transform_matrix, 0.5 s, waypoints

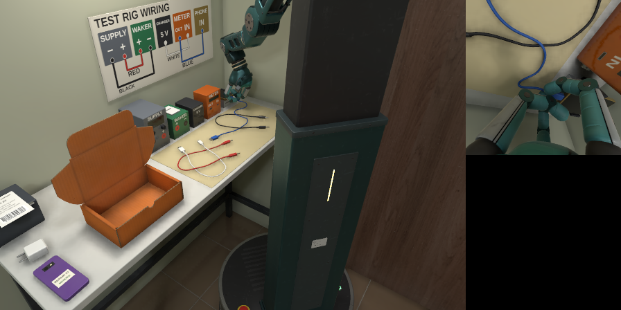R 495 64 28, 18 9 -98, 77 61 19, 16, tips 0 29 105, 9 5 133, -8 5 133. Base. Camera -744 391 641, 80 -20 -57, -25 -97 -1
matrix: -0.614 0.770 0.176 0.495 0.788 0.609 0.085 0.064 -0.042 0.191 -0.981 0.028; gripper: 0.016; thumb: 0.000 0.029 0.105; index: 0.009 0.005 0.133; middle: -0.008 0.005 0.133
base: 0.000 0.000 0.000

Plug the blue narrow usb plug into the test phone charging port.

matrix: -0.616 0.779 0.120 0.493 0.787 0.616 0.044 0.063 -0.039 0.122 -0.992 0.028; gripper: 0.001; thumb: 0.000 0.029 0.106; index: -0.002 -0.001 0.125; middle: 0.003 -0.001 0.124
